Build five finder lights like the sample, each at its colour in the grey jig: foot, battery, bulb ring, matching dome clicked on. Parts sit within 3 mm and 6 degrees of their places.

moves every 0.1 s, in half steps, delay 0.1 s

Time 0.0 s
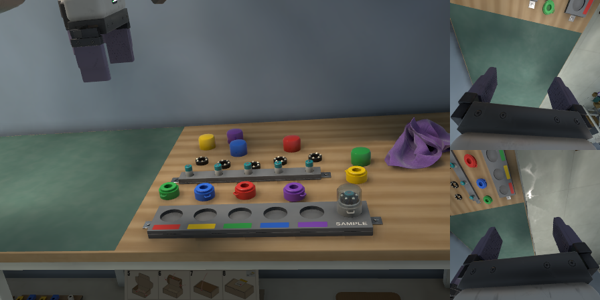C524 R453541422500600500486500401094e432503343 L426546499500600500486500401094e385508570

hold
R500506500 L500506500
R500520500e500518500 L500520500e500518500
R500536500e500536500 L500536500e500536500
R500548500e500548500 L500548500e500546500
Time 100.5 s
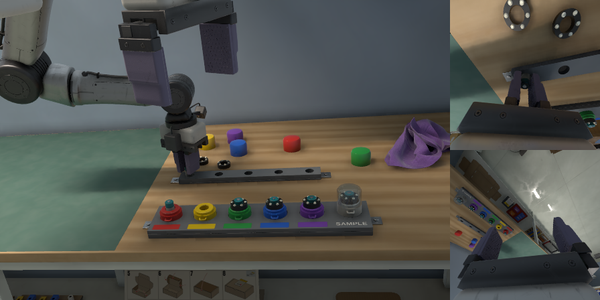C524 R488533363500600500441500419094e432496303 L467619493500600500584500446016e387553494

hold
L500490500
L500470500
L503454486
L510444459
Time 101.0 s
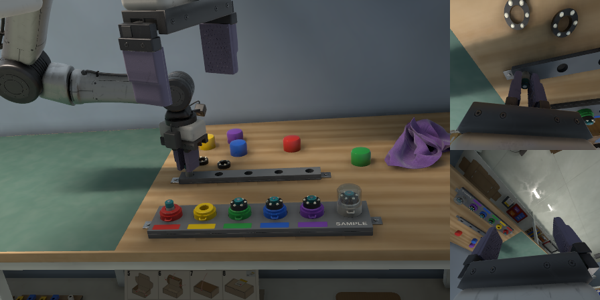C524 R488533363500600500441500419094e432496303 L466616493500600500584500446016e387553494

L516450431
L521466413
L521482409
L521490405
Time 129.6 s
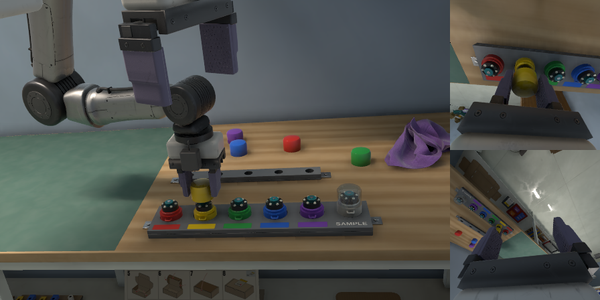C524 R488533363500600500441500419094e432496303 L478609447500600500598500478043e405565485

L498532500
L500526500
L500522500e504500504
L500520500
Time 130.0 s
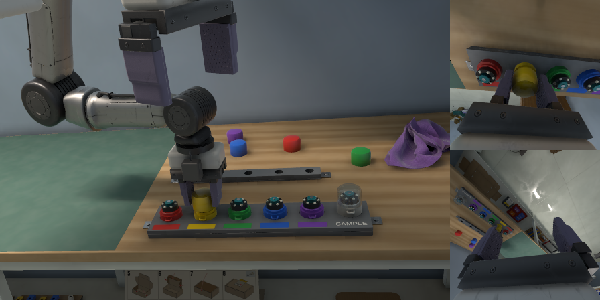C524 R488533363500600500441500419094e432496303 L478615447500600500598500478043e405565485

L500518500
L500520500
L500520500
hold
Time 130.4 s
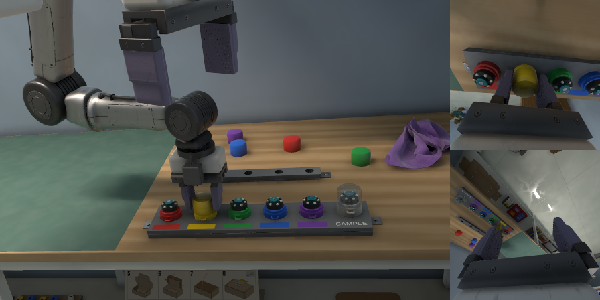C524 R488533363500600500441500419094e432496303 L478616447500600500598500478043e406565485

L500506500
L498494500
L500490500
hold
hold
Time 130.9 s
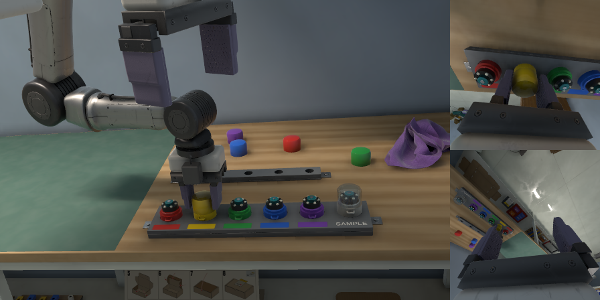C524 R488533363500600500441500419094e432496303 L477615447500600500598500478043e405565485

L500498500
hold
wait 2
L500504500
L500510500
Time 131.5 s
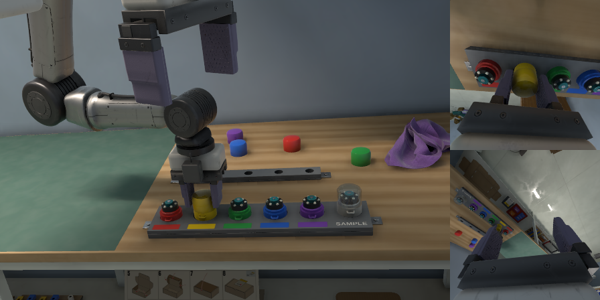C524 R488533363500600500441500419094e432496303 L478615447500600500598500478043e405565485

hold
hold
L500500500
hold
L500500500500500500511
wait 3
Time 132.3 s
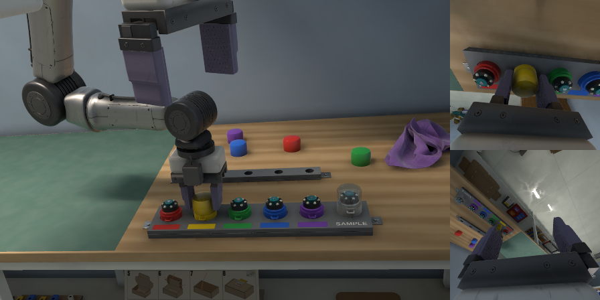C524 R488533363500600500441500419094e432496303 L478616447500600500598500478043e405565485

hold
hold
L500498502
L503490514
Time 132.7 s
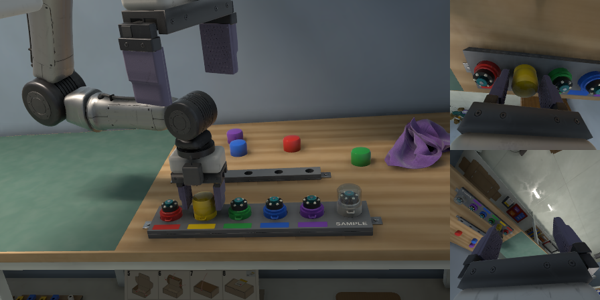C524 R488533363500600500441500419094e432496303 L478616447500600500598500478054e405565485

L506480532
L511480563
L513488587e501480558
L518496601e504474566
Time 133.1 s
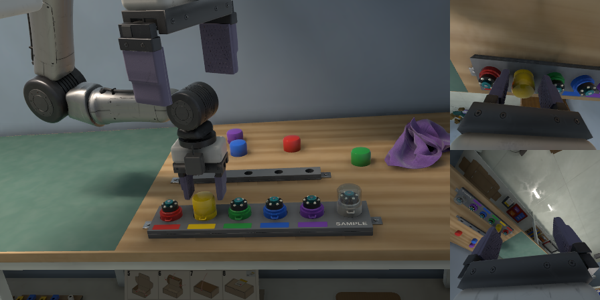C524 R488533363500600500441500419094e432496303 L479613454500600500598500478054e405563489

L518498603
L519500599
L517500599
L518500601
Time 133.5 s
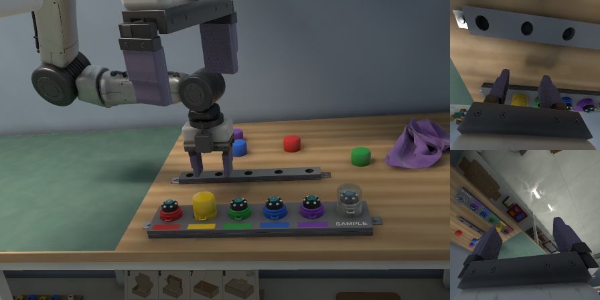C524 R488533363500600500441500419094e432496303 L483612475500600500598500478054e406558501

L518500601
L518500601
L518500601e513472549
L517500599e515472547
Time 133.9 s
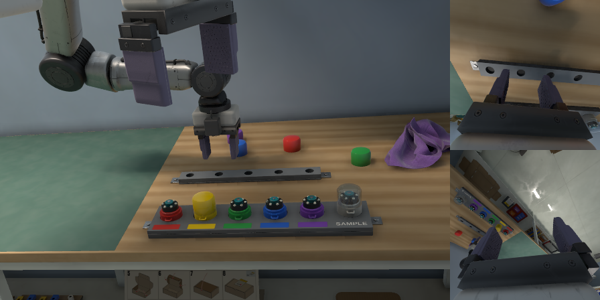C524 R488533363500600500441500419094e432496303 L487612499500600500598500478054e408551514

L518500601
L519500599
L519500599
L517500599
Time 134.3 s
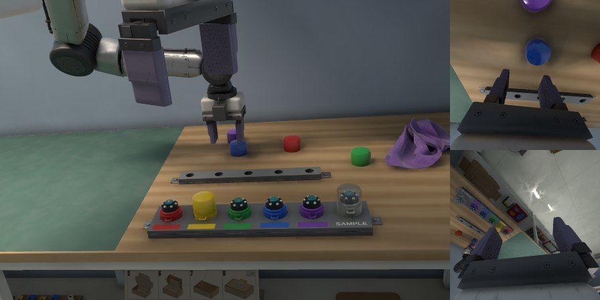C524 R488533363500600500441500419094e432496303 L490612517500600500598500478054e411547520

L517502597
L513506583
L511510563
L506516532
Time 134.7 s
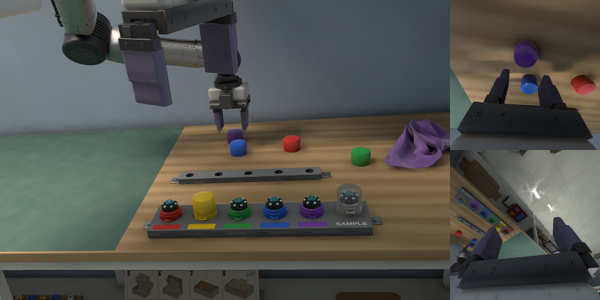C524 R488533363500600500441500419094e432496303 L494613537500600500598500478054e416543526

L501518510
hold
L500504498
hold
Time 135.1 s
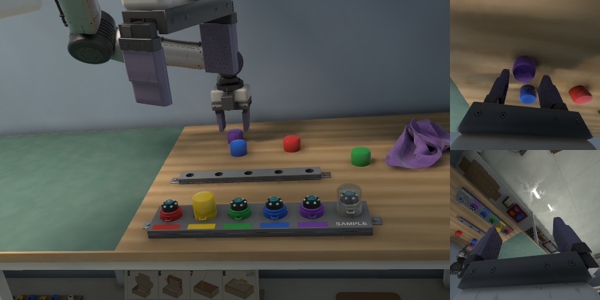C524 R488533363500600500441500419094e432496303 L494616541500600500598500478054e419544526

hold
L500490502
L498480506
L497486510
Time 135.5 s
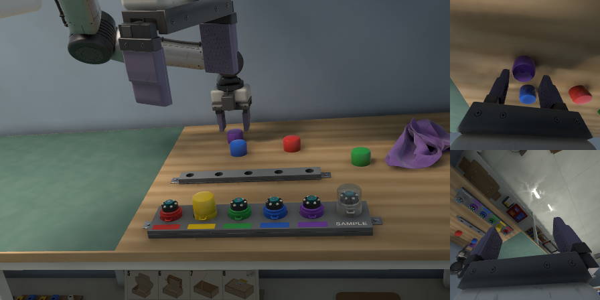C524 R488533363500600500441500419094e432496303 L495615541500600500598500478054e418543526

L497502512
L498514508
L500516504
L500510500
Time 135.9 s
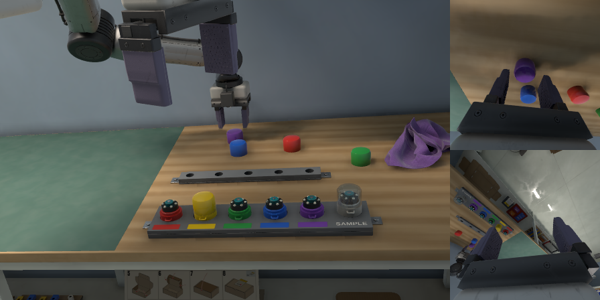C524 R488533363500600500441500419094e432496303 L494615543500600500598500478054e418543527

hold
hold
hold
L500520500
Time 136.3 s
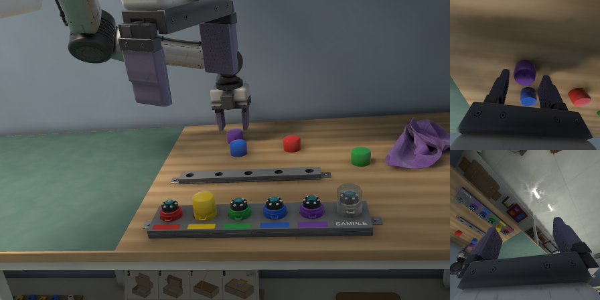C524 R488533363500600500441500419094e432496303 L494616543500600500598500478054e419543527

L498538500
L498536498
L500524500
L502512502
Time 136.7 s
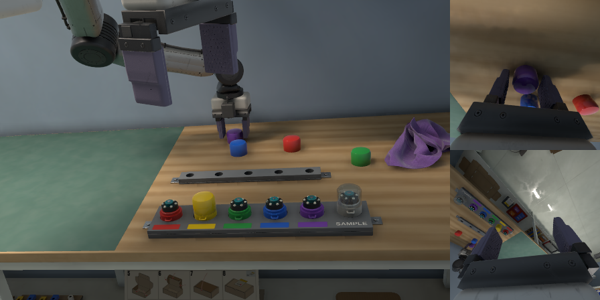C524 R488533363500600500441500419094e432496303 L494622543500600500598500478054e420545525

hold
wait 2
L498500500500500500480
hold
L500500500
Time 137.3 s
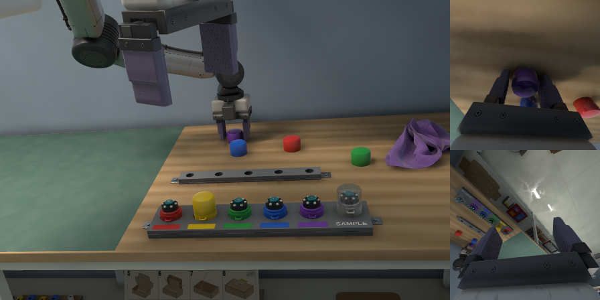C524 R488533363500600500441500419094e432496303 L494623543500600500598500478054e421546524

hold
hold
hold
hold
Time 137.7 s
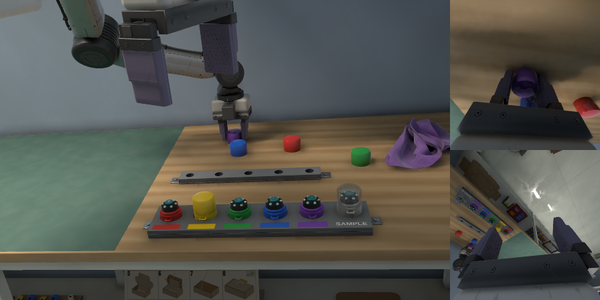C524 R488533363500600500441500419094e432496303 L494623543500600500598500478043e421546524

hold
L500490496
L502472492
L509456474
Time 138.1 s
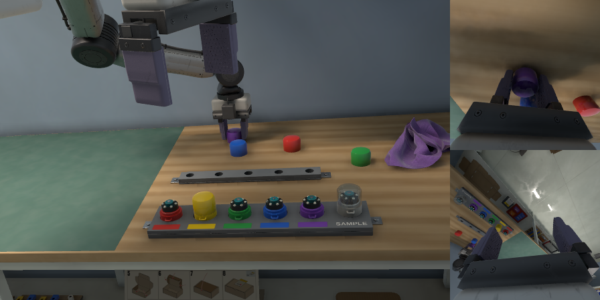C524 R488533363500600500441500419094e432496303 L494621543500600500598500478043e421546525

L519444447
L524444421e498498502
L529454407
L531466402
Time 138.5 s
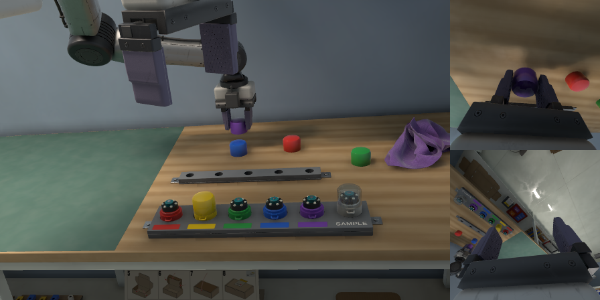C524 R488533363500600500441500419094e432496303 L498610531500600500598500478043e419545525

L534474396
L534484394
L536492394
L536496394
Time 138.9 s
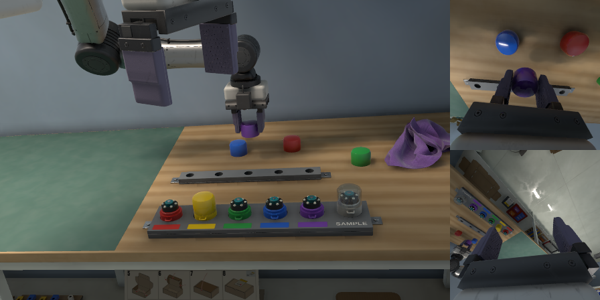C524 R488533363500600500441500419094e432496303 L505606509500600500598500478043e424549521

L534498394
L534500394
L534500394
L534500394e553528451
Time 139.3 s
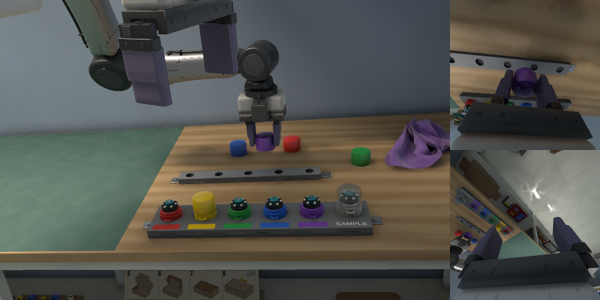C524 R488533363500600500441500419094e432496303 L512605486500600500598500478043e433557512

L534500394
L534500396
L534500394
L534500394
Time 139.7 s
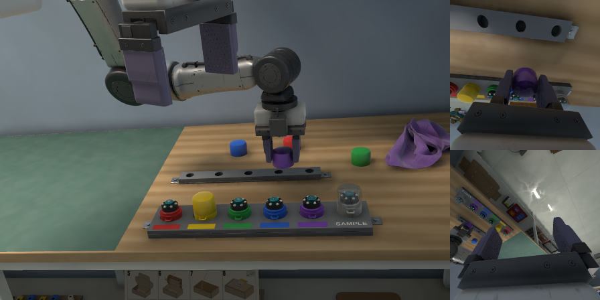C524 R488533363500600500441500419094e432496303 L519605464500600500598500478043e444563500

L534498394
L531502406
L524508425
L515514455
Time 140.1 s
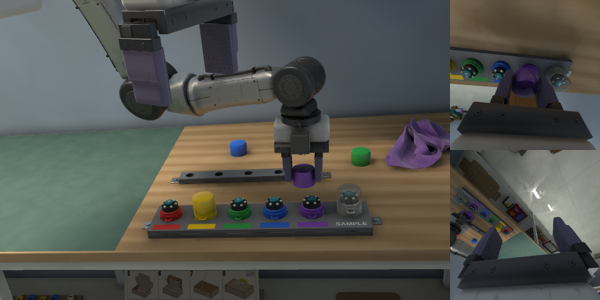C524 R488533363500600500441500419094e432496303 L526606443500600500598500478043e455567485

L505516480
L500514498
hold
L500502500
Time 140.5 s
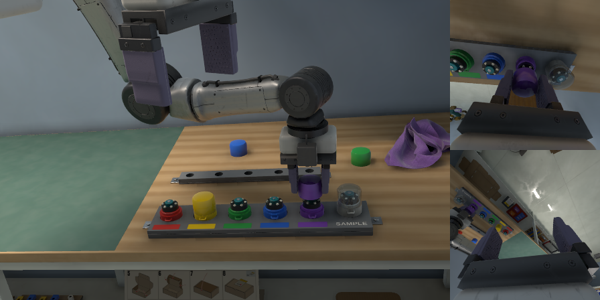C524 R488533363500600500441500419094e432496303 L527609439500600500598500478043e457567480

hold
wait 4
L502516502
L504530504e502498504
L502532504
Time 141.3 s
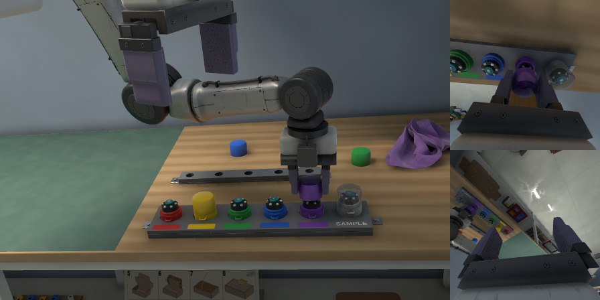C524 R488533363500600500441500419094e432496303 L528610439500600500598500478043e457567480

L502526502
L500522500
L500520500
L500518500
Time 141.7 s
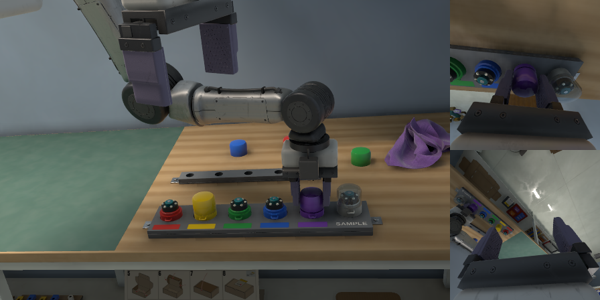C524 R488533363500600500441500419094e432496303 L528616440500600500598500478043e457567480

L498522500
hold
hold
L498508500
L498494500
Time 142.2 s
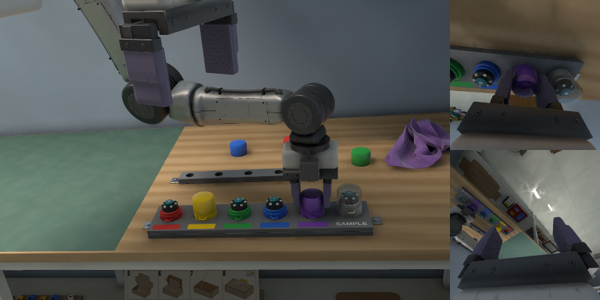C524 R488533363500600500441500419094e432496303 L528616440500600500598500478043e457567479

L498490500
hold
hold
L500498500
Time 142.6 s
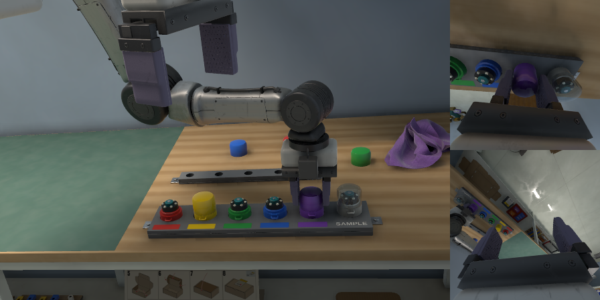C524 R488533363500600500441500419094e432496303 L528615440500600500598500478043e457567480

L500498500
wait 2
L500506500
L500510500
hold
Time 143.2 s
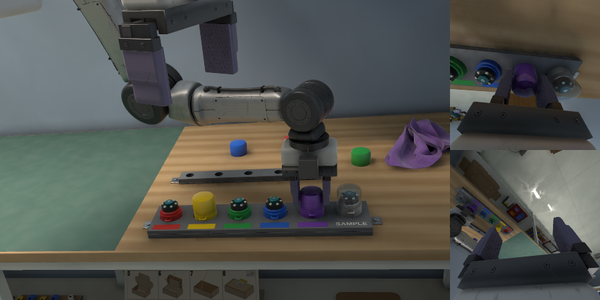C524 R488533363500600500441500419094e432496303 L528615440500600500598500478043e457567480

hold
hold
L500500500500500500511
hold
hold
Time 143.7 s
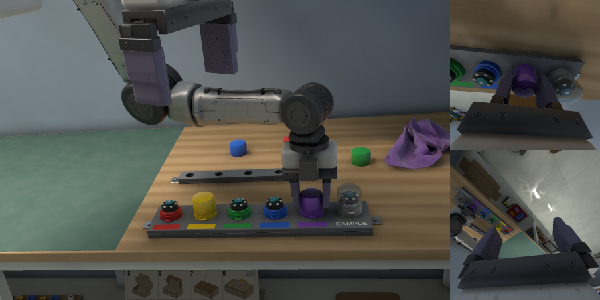C524 R488533363500600500441500419094e432496303 L528616440500600500598500478043e457567480

hold
hold
hold
L500490500
L500472500
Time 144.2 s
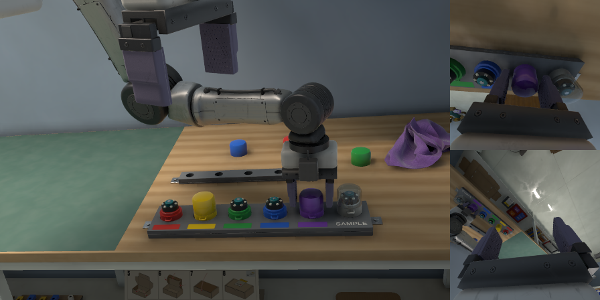C524 R488533363500600500441500419094e432496303 L528616440500600500598500478054e457567480

L509454513500498500500
L526444535500496500500
L543452560500494500500
L554470577500492500500e534478538
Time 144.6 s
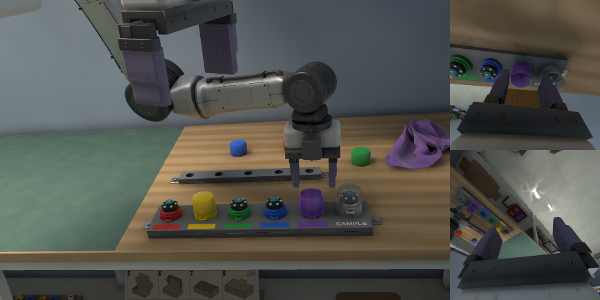C524 R488533363500600500441500419094e432496303 L531606444500600500598500480054e458566482

L555488585500490500500
L557496587500490500500
L557500585500492500500
L559500585500492500500
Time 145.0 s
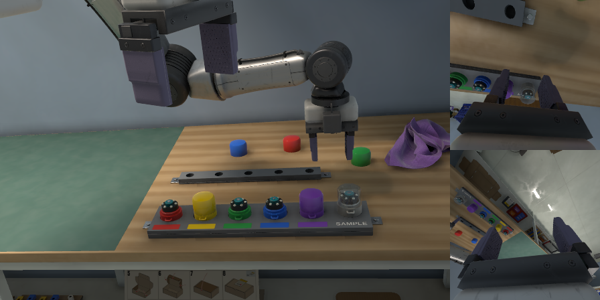C524 R488533363500600500441500419094e432496303 L545604464500600499599500487054e467561490

L561502588500490500500
L559506587502490500500
L557514585502492500500
L556526581500492498500
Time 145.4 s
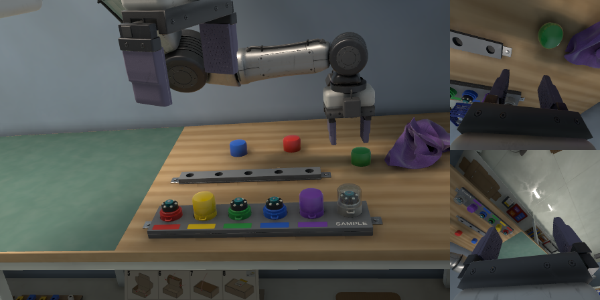C524 R488533363500600500441500419094e432496303 L557605483499600500600501494054e477555494

L546536569500492498500
L531544548500494500500
L517544525502496500500
L506534508
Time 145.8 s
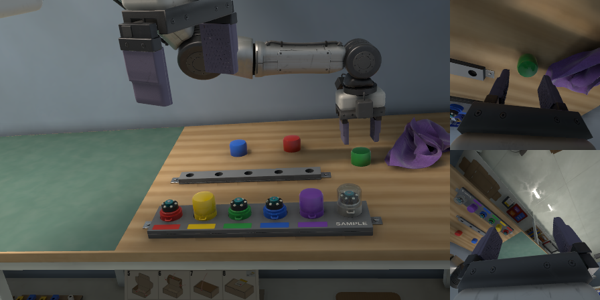C524 R488533363500600500441500419094e432496303 L565613494499600499600501499054e485550492

L500518500
L500506498
hold
hold
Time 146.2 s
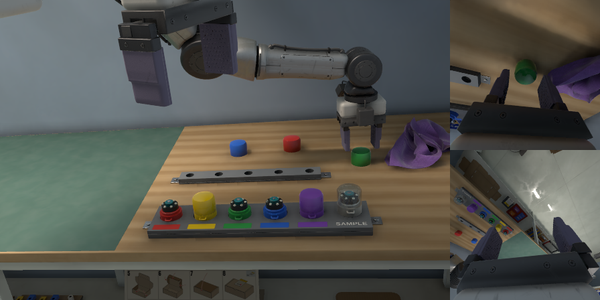C524 R488533363500600500441500419094e432496303 L565616494500600500600500499054e486550491

hold
L500520502
L502538502
L502538500
L502524500
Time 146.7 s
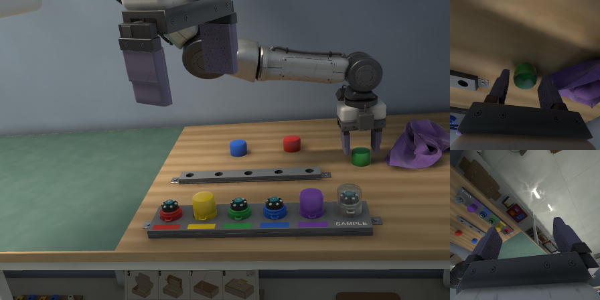C524 R488533363500600500441500419094e432496303 L565620494500600500600500499054e487550490

hold
L500504500
hold
hold
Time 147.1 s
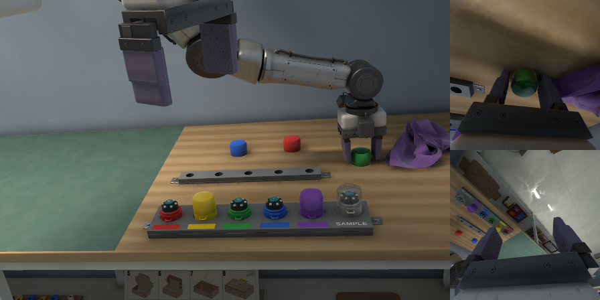C524 R488533363500600500441500419094e432496303 L565623494500600500600500499054e489549488

L500498500500500500481
hold
hold
hold
